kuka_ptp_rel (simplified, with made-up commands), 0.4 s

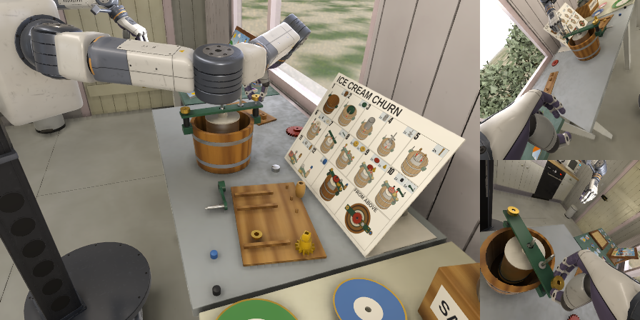R joints 81 60 -75 75 120 -87 -77, 549 -349 978, -1 0 -100, -3 100 0, 20, tips 15 29 124, 23 64 125, 7 64 125, -10 42 56, -22 42 51. L joints 101 70 -98 112 110 -57 -25, 488 239 1012, 0 0 -100, -45 89 0, 35, tips 15 -22 125, 24 -72 126, 6 -71 125, -10 -40 66, -21 -39 60. Torso joints 673. Base. Camera -160 -980 1341, 60 60 -53, 70 -71 0

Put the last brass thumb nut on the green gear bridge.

R: PTP_REL {A1 -0.63, A2 0.00, A3 -0.01, A4 -0.08, A5 -0.11, A6 0.45, A7 -0.44}
R: GRIP(5.9)
L: PTP_REL {A1 0.00, A2 -0.05, A3 -0.01, A4 -0.01, A5 -0.03, A6 0.00, A7 0.04}
L: GRIP(34.5)
